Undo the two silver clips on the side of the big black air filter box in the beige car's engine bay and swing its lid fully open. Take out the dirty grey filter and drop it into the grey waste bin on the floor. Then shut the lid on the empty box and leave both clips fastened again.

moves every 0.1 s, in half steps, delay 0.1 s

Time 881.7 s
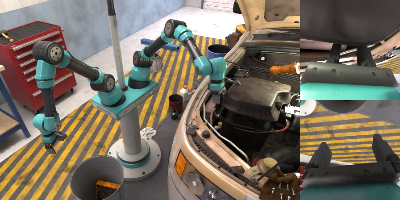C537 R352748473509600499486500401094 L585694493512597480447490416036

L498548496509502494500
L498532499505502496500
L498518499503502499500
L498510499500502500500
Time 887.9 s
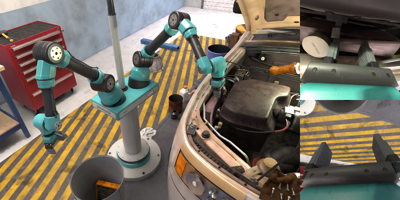C537 R351748473508600498486500401094 L597702526516598489444500417044

L523496484496500492500
L519498486
L516500487498500496500
L514500490
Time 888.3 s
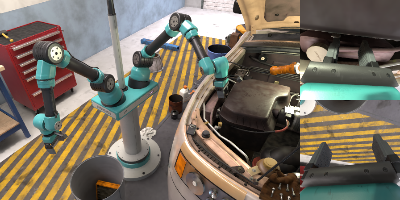C537 R351748473508600498486500401094 L602701523520597487444500417044

L514500490497500498500
L514500490
L516500491
L516500491
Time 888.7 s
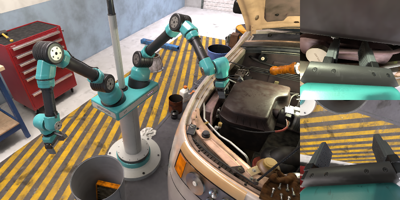C537 R351748473508600498486500401094 L603701523520597487446500416044

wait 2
L512498493
L507496497
L496486502498506499500
L486470510500504500500
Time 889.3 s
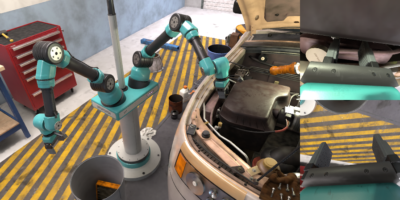C537 R351748473508600498486500401094 L603701523520597486445500416044

L482448519
L484432528500502500490
L491426547
L498430564
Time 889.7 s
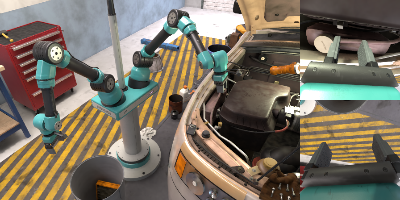C537 R351748473508600498486500401094 L600691526520597486444500417038

L504432577
L506436581
L506444585501498498500
L502458588501496496500
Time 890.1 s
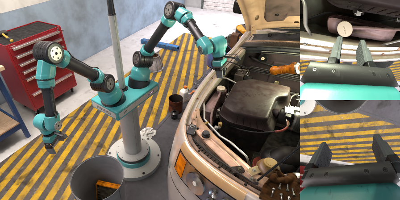C537 R351748473508600498486500401094 L600676542520597486444499417034

L503472593497496493500
L505482597495496489500
L503494600494494487500
L502502605494492487500
